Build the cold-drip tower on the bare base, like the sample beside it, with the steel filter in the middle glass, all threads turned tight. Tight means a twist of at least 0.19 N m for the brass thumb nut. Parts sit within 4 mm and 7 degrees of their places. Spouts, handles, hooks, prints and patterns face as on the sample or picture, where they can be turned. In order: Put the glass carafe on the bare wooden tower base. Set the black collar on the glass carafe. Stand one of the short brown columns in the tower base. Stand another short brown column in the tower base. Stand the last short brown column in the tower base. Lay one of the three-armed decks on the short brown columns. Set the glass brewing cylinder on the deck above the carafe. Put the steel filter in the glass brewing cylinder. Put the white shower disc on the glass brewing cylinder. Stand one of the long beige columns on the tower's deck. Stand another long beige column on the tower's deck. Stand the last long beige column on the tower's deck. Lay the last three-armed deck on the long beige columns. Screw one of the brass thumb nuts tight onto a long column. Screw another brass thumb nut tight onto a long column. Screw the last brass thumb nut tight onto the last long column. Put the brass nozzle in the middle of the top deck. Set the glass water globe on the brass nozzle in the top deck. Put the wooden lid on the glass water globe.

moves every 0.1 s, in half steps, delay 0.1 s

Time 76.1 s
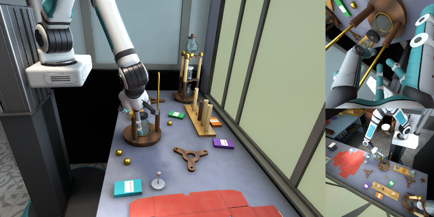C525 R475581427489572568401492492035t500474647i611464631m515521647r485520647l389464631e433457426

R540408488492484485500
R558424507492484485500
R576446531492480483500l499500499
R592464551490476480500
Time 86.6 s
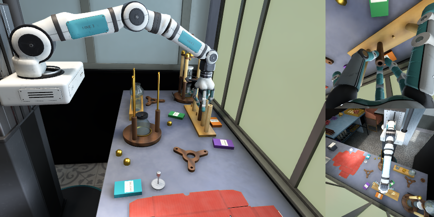C525 R560602489500600500599500517019t500483648i612464630m511514648r490514648l387464629e473499452

Rt500508495i498501502m496495496r504494495l505501504
Rt500508496i494502505m497497497r504495497l506502505
R499494499t500506497l506502505
R497482497i496501503m498497498r503496498l506502505
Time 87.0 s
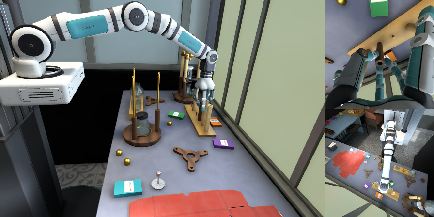C525 R560602489500600500599500517018t500483647i606466635m510514647r490513647l392465633e473499452

R497464497i495501503l506502505
R493442495i495502504r503495497l506502505
R486426494501498501500i494502504m497496497l506502504
R474418492t500506497i494502504l504501502
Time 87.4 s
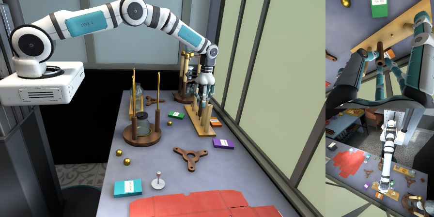C525 R558591488500600500598500518018t500483647i601467639m511514647r491513647l399467639e470491451

R461424487500498500500i497501502
R446430482500496500500i496501502l503501502
R432436478500494500500m497496498l505501503
R421436475500494500500t500507497i497501502l505502503
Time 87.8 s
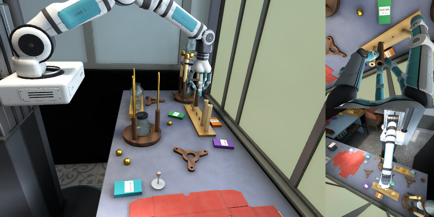C525 R550578486500600501598500520018t500483647i597469641m511514646r490513647l402468640e464478449

R412434471499494501500i496501502m496495498r504494497
R408430470499494501500i495502502l504501502
R404428471501494501500i496501502m496495497l504501502
R402426469501494501500t500508496i497501501l504501502
